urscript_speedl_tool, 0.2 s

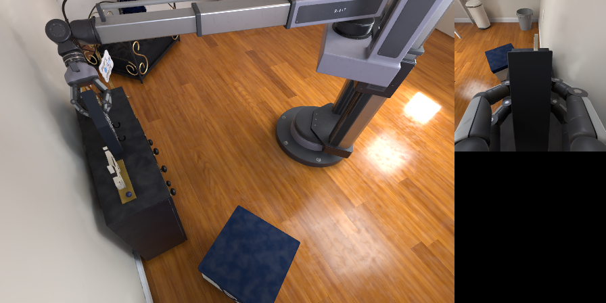R -398 566 553, 38 63 -68, -87 0 -49, 27, tips 18 -21 146, 18 23 146, -18 23 146, -18 -21 146. Camera 1225, 2 82 58, 100 -3 0

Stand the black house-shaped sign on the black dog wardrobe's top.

speedl(in_tool([-0.009, 0.002, 0.006, 0.00, 0.00, 0.00]), a=5)
rq_move(230)
set_thumb([0.000, 0.000, 0.000])
set_index([0.000, 0.000, 0.000])
set_middle([0.000, 0.000, 0.000])
set_ring([0.000, 0.000, 0.000])
